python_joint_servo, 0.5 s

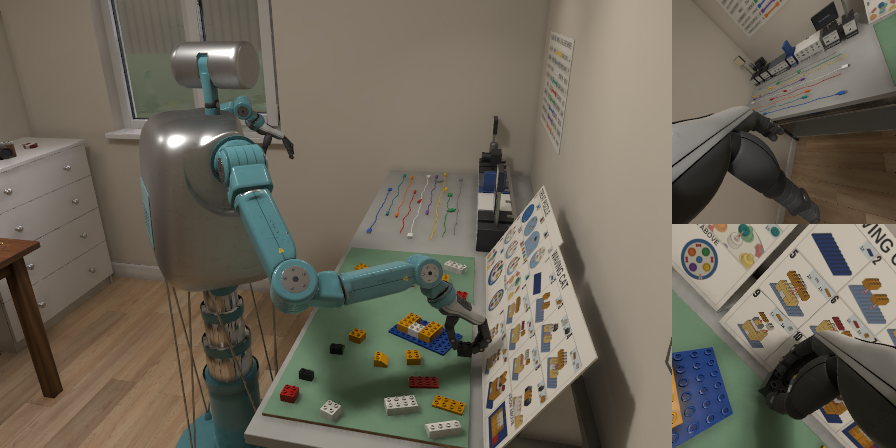R joints 2 49 8 88 31 -60 32, 434 -569 61, -1 2 -100, 83 -56 -2, 26, tips 15 27 124, 23 68 125, 6 68 125. L joints -52 69 67 130 73 -70 22, 350 446 276, 0 0 -100, -100 0 0, 96, tips 15 12 123, 21 -106 124, 4 -106 125. Torso joints 382. Base. Camera -228 -1336 781, 38 84 -39, 90 -43 -3
right.servo_j([0.030, 0.854, 0.145, 1.533, 0.546, -1.055, 0.553])
right.gripper.move(0.026)
right.move_thumb(0.015, 0.027, 0.124)
right.move_index(0.023, 0.068, 0.125)
right.move_middle(0.006, 0.068, 0.125)
left.servo_j([-0.904, 1.199, 1.166, 2.272, 1.282, -1.215, 0.378])
left.gripper.move(0.096)
left.move_thumb(0.015, 0.012, 0.123)
left.move_index(0.021, -0.106, 0.124)
left.move_middle(0.004, -0.106, 0.125)
torso.move(0.382)
base.move(0.000, 0.000, 0.000)

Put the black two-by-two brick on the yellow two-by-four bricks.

right.servo_j([0.096, 0.885, 0.087, 1.478, 0.679, -1.010, 0.384])
right.gripper.move(0.011)
right.move_thumb(0.018, 0.052, 0.115)
right.move_index(0.022, 0.055, 0.121)
right.move_middle(0.006, 0.055, 0.120)
